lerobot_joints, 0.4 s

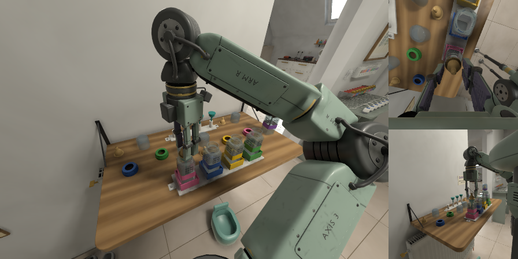R joints 41 113 -46 116 -47 114 127, 491 128 163, 0 0 -100, -54 -84 0, 40. Torso joints 618. Base. Camera 241 26 405, 79 24 -57, 29 -96 0
{"j1.pos": 40.6, "j2.pos": 112.9, "j3.pos": -46.0, "j4.pos": 115.6, "j5.pos": -46.6, "j6.pos": 114.3, "j7.pos": 127.0, "grip.pos": 33, "t1.pos": 618.2, "forward.pos": 0.0, "left.pos": 0.0, "turn_left.pos": 0.0}

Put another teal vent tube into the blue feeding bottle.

{"j1.pos": 40.3, "j2.pos": 119.6, "j3.pos": -49.0, "j4.pos": 104.7, "j5.pos": -46.4, "j6.pos": 115.3, "j7.pos": 118.9, "grip.pos": 36, "t1.pos": 617.0, "forward.pos": 0.0, "left.pos": 0.2, "turn_left.pos": 0.0}
